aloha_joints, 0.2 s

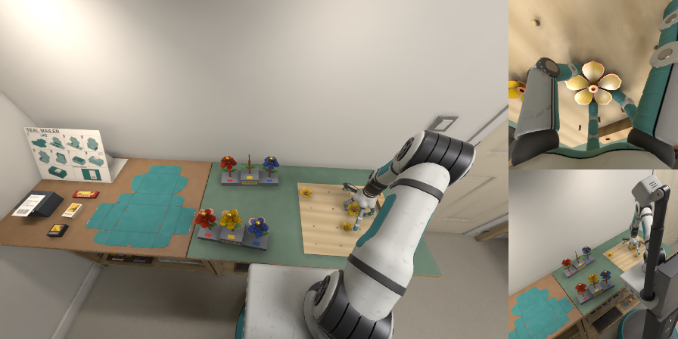R joints 32 52 96 0 31 58, 523 -293 25, 0 0 -100, -1 -100 0, 69, tips 0 -42 147, 113 -37 129, 25 35 147, -25 34 147, -113 -37 129. Torso joints 802. Base. Camera 20 190 895, 64 4 -76, 7 -100 0
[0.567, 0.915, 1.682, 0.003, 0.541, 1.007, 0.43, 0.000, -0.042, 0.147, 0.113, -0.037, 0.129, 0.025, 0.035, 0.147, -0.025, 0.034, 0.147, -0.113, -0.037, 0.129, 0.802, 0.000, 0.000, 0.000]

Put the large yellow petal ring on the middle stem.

[0.567, 0.915, 1.683, 0.003, 0.541, 1.007, 0.31, 0.000, -0.031, 0.147, 0.112, -0.036, 0.129, 0.019, 0.025, 0.147, -0.019, 0.025, 0.147, -0.112, -0.036, 0.130, 0.802, 0.000, 0.000, 0.000]
